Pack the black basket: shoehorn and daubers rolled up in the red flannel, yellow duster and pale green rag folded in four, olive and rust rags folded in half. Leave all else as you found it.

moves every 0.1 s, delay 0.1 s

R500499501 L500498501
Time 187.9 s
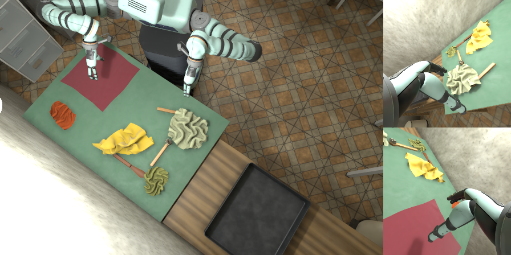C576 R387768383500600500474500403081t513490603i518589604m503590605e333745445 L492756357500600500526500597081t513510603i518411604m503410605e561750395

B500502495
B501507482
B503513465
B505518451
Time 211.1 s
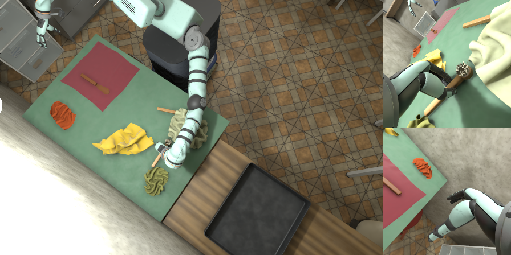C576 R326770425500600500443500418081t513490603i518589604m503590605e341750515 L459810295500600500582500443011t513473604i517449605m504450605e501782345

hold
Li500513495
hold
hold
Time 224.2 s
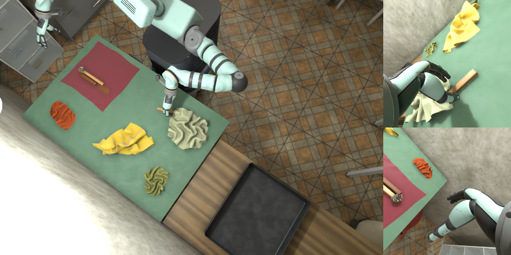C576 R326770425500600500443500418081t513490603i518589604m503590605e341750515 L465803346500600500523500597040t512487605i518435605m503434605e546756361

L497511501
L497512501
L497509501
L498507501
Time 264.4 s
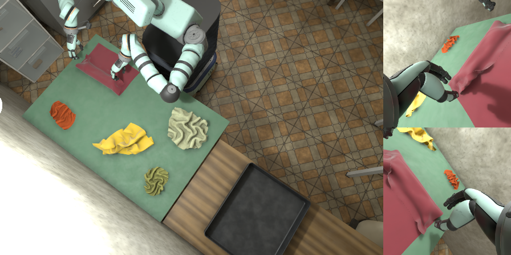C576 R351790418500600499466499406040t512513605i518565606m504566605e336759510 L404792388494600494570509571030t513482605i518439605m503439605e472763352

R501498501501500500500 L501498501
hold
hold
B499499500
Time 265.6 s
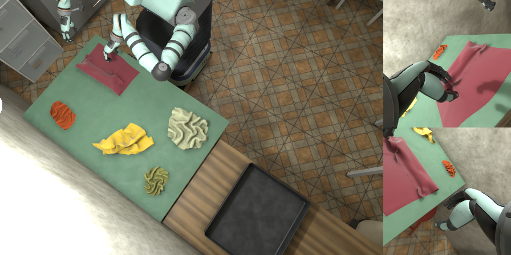C576 R339790446500600500466500406040t512513605i518565606m504566605e323759537 L392792418494600493570509571030t513482605i518439605m503439605e460763381

B489482501
hold
hold
hold
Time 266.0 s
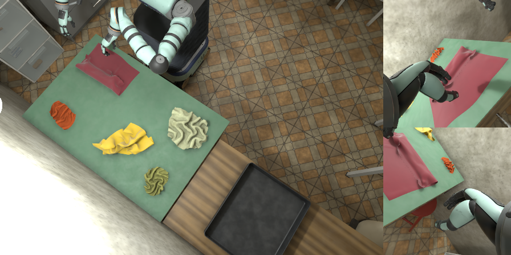C576 R337790450500600500467500406040t512513605i518565606m504566605e320760541 L390793421494600494570509571030t513482605i518439605m503439605e459764386

hold
hold
hold
hold
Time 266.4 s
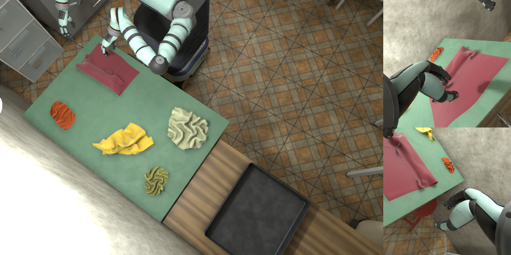C576 R337790451500600500466500406040t512513605i518565606m504566605e321759542 L390792422494600493570509571030t513482605i518439605m503439605e458763386

hold
hold
hold
L506499497500507499500t500505500i500495500m500495500
L511499493501514499500
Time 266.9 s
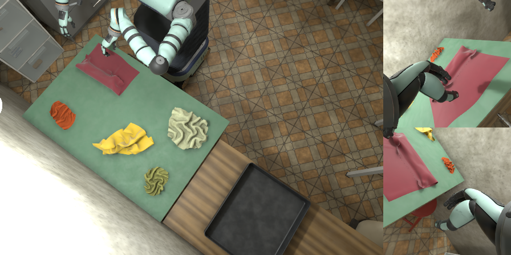C576 R337790450500600500467500406040t512513605i518565606m504566605e321759542 L390792422494600493571509570030t513482605i518439605m503439605e460765385

L513500490501516499500
L513500490501517498500
L513499491501517498500e520533496
L513499492500516499500
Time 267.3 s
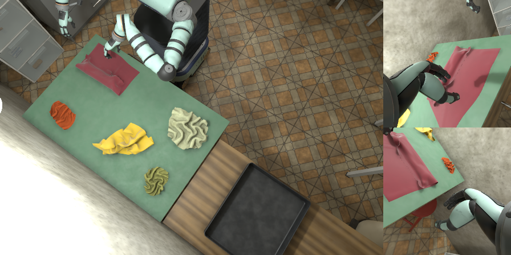C576 R337790450500600500467500406040t512513605i518565606m504566605e321759542 L396793417496600497586506550040t513487605i518434605m503435606e469778382

L513500491500516499500
L512500491501516498500
L511500492501516498500
L512501492501517498500e512522502
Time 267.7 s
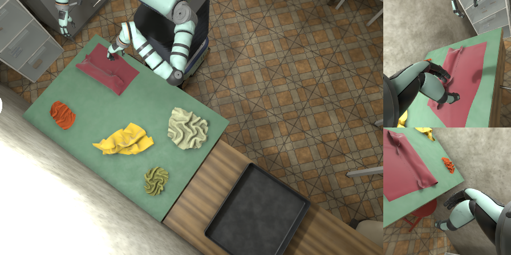C576 R337790450500600500467500406040t512513605i518565606m504566605e321759542 L401793413497600499596503527040t513487605i518434605m503434606e477787382

L512502492500517498500e511522503
L511502493500516498500e510518503
L512502493500516499500e510516503
L513503493500516499500e510517504
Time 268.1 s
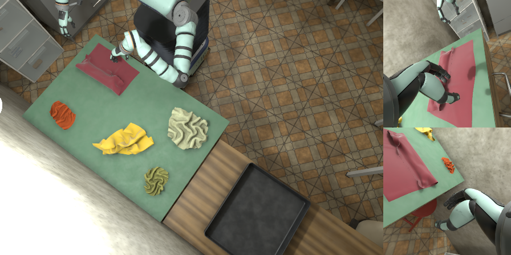C576 R337790450500600500467500406040t512513605i518565606m504566605e321759542 L406794410499600500600501502040t513487605i518434605m503434606e482795383

L513504492500517499500
L513504493500517500500
L513506494500516500500
L501498500500500500500
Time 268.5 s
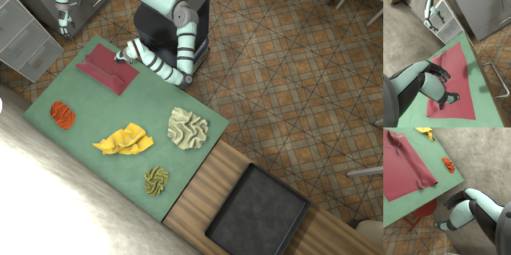C576 R337790450500600500467500406040t512513605i518565606m504566605e321759542 L410796407499600500598501481040t513487605i518434605m503434606e486799384

hold
hold
hold
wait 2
Le509489496
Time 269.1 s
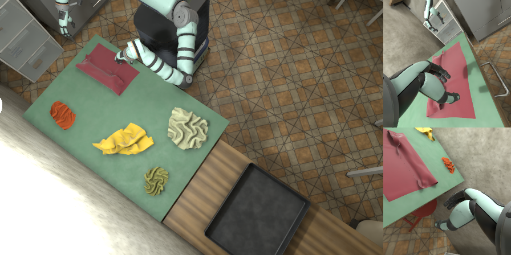C576 R337790450500600500467500406040t512513605i518565606m504566605e321759542 L410796407499600500598501481040t513487605i518434605m503434606e486799384

Le521471492
Le526461492
L501498501e524458495
Le521458497
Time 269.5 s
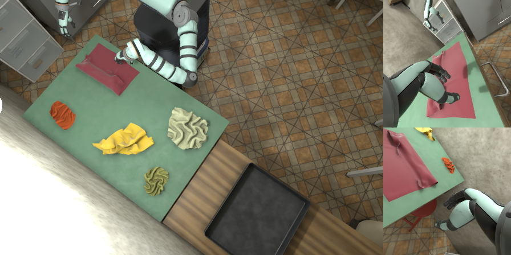C576 R337790450500600500467500406040t512513605i518565606m504566605e321759542 L410796407500600500598500481040t513487605i518434605m503434605e496783381

Le518458500
L501499500e514458503
Le511461505
Le508464506
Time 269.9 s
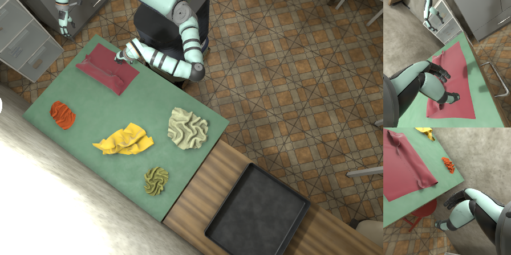C576 R337790450500600500467500406040t512513605i518565606m504566605e321759542 L410796407500600500598500481040t513487605i518434605m503434605e502764382

Le505466507
Le503473506
hold
Le498495501
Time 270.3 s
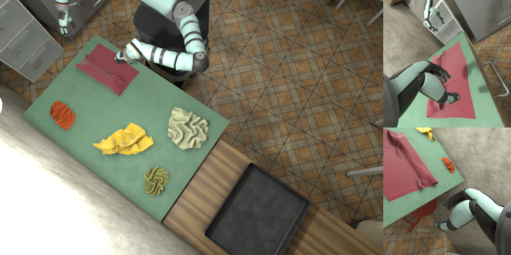C576 R337790450500600500467500406040t512513605i518565606m504566605e321759542 L410796407500600500598500481040t513487605i518434605m503434605e504753385

hold
hold
L502499500500501500500
L505501498500506500500
